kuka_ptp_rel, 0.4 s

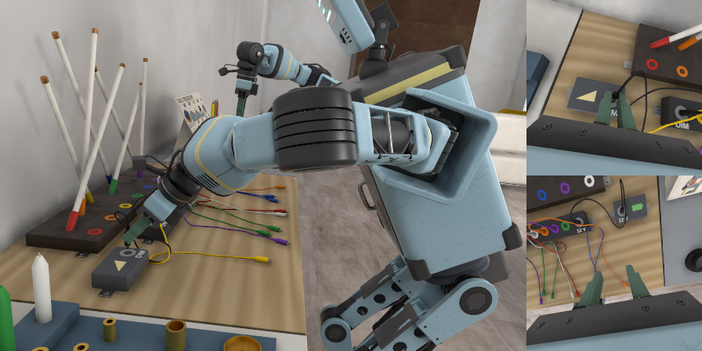R joints 145 64 -97 108 -78 98 -136, 478 -348 250, 10 1 -100, 1 -100 -1, 42. L joints 133 53 -121 112 49 -53 77, 603 281 76, 63 0 -77, 0 -100 -1, 11. Torso joints 379. Base. Camera 325 975 421, 4 -96 -27, -99 -7 9

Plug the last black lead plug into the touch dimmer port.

R: PTP_REL {A1 0.00, A2 -0.05, A3 0.01, A4 -0.02, A5 0.01, A6 0.01, A7 0.02}
L: PTP_REL {A1 -2.47, A2 -0.23, A3 0.21, A4 -0.11, A5 -4.08, A6 0.40, A7 2.48}
L: GRIP(0.0)
